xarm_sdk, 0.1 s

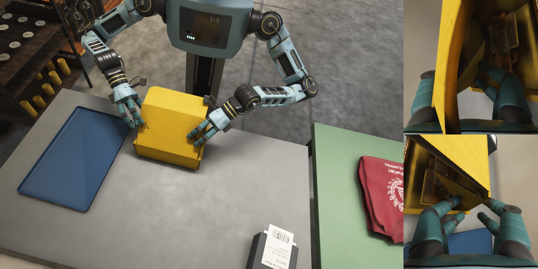R 514 -139 942, 58 60 -56, 70 -2 71, 30, tips 18 -23 131, 19 23 132, -19 20 131, -19 -20 131. L 522 62 932, 55 -64 -54, -69 2 -73, 25, tips 18 19 131, 19 -21 131, -19 -19 131, -19 17 130. Base. Camera 925 109 1603, -53 -3 -85, -20 98 9
right.set_servo_cartesian([513.6, -139.1, 942.0, 128.0, -25.6, 117.6])
right.set_gripper_position(228)
right.move_thumb(18.1, -23.4, 131.0)
right.move_index(18.6, 22.8, 131.6)
right.move_middle(-18.6, 20.4, 131.2)
right.move_ring(-18.6, -19.7, 131.0)
left.set_servo_cartesian([521.7, 61.5, 931.8, -126.7, -25.1, -121.5])
left.set_gripper_position(187)
left.move_thumb(18.4, 19.5, 130.5)
left.move_index(18.6, -21.3, 131.3)
left.move_middle(-18.6, -18.7, 131.4)
left.move_ring(-18.6, 17.3, 130.4)
base.move(0.0, 0.0, 0.0)

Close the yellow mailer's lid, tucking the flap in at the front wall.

right.set_servo_cartesian([503.9, -172.3, 974.5, 138.4, -30.1, 112.7])
right.set_gripper_position(386)
right.move_thumb(18.1, -38.4, 131.0)
right.move_index(18.6, 36.8, 131.6)
right.move_middle(-18.6, 36.4, 131.2)
right.move_ring(-18.6, -35.7, 131.0)
left.set_servo_cartesian([522.0, 61.2, 931.1, -126.8, -25.0, -121.4])
left.set_gripper_position(164)
left.move_thumb(18.4, 18.7, 130.5)
left.move_index(18.6, -18.7, 130.3)
left.move_middle(-18.6, -18.0, 131.5)
left.move_ring(-18.6, 18.2, 130.4)
base.move(0.1, -0.2, 0.0)
